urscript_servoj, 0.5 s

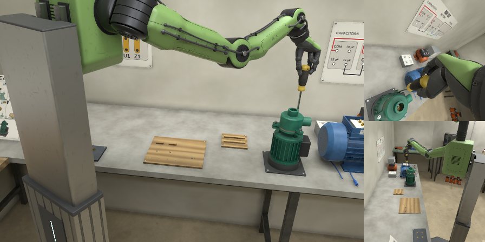R joints 59 24 51 -78 5, 696 -446 386, -9 -13 -99, 91 -42 -3, 33, tips 15 21 125, 24 70 126, 6 67 126, -10 43 56. Torso joints 924. Base. Camera -530 -760 767, 72 52 -46, 60 -80 2
servoj([1.0328, 0.4178, 0.8948, -1.3589, 0.0834])
rq_move(168)
set_thumb([0.015, 0.021, 0.125])
set_index([0.024, 0.070, 0.126])
set_middle([0.006, 0.067, 0.126])
set_ring([-0.010, 0.043, 0.056])
set_torso([0.924])
set_base([0.000, 0.000, 0.0000])

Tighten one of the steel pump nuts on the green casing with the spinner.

servoj([0.9196, 0.3934, 1.0708, -1.3003, -0.5250])
rq_move(164)
set_thumb([0.015, 0.022, 0.125])
set_index([0.024, 0.071, 0.126])
set_middle([0.006, 0.071, 0.126])
set_ring([-0.010, 0.040, 0.065])
set_base([0.000, 0.000, 0.0003])
